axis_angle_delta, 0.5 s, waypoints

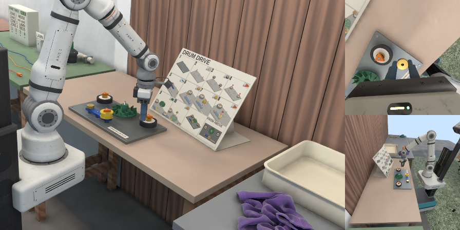R 415 -156 79, 0 -1 -100, -86 -52 1, 29. Camera -731 -1004 706, 78 49 -39, 56 -82 11

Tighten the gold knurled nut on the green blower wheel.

position: 7.3 14.1 3.4; rotation: 0.01 0.00 1.00 28.7; gripper: 0.0
